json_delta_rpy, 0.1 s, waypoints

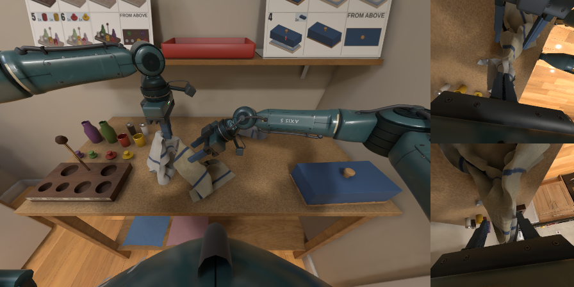R 464 75 167, 0 77 -64, -100 1 0, 61. L 472 149 236, 1 0 -100, -100 0 -1, 3. Base. Head 0 41. Camera 113 0 513, 75 0 -66, 0 -100 0

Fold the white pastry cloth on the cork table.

{"right": {"position": {"x": 1.1, "y": 7.3, "z": -5.8}, "rotation": {"roll": 0.1, "pitch": -0.4, "yaw": -0.1}, "grip": 0.27}, "left": {"position": {"x": 0.1, "y": -0.7, "z": 0.1}, "rotation": {"roll": -0.3, "pitch": 0.0, "yaw": -0.1}, "grip": 0.00}, "base": {"forward": -0.2, "left": -0.1, "turn_left": 0.0}, "head": {"pan": -0.3, "tilt": -0.1}}
